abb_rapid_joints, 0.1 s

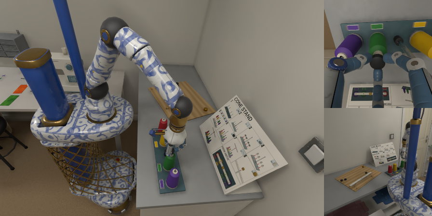R joints 39 24 0 103 1 53 -100, 410 -279 1014, 0 1 -100, 49 87 1, 24, tips 0 -20 146, 16 9 146, -18 10 146. Torso joints 577. Base. Camera 274 -671 1603, 13 74 -66, 99 -10 9
MoveAbsJ [38.9,23.7,0.0,103.2,0.8,53.5,-99.9], vmax, fine, tool0;
g_MoveTo 23.7;
Set_thumb [0.0,-20.3,146.3];
Set_index [16.3,9.4,145.9];
Set_middle [-17.8,10.3,146.5];
Set_torso [577.5];
Set_base [0.0,0.0,0.0];

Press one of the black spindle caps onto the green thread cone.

MoveAbsJ [38.5,24.3,-0.1,103.2,0.5,52.4,-99.1], vmax, fine, tool0;
g_MoveTo 8.9;
Set_thumb [0.0,-16.2,144.7];
Set_index [10.6,6.1,143.8];
Set_middle [-11.9,6.8,143.8];
